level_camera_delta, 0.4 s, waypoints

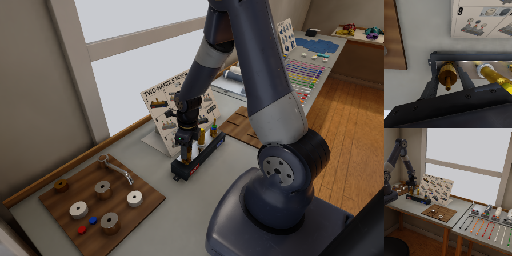R -2 554 577, 0 100 0, 32 0 95, 48. Base. Camera 655, 2 61 79, 100 -3 0

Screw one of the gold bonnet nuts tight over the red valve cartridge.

R500500500499400500500 B500500500
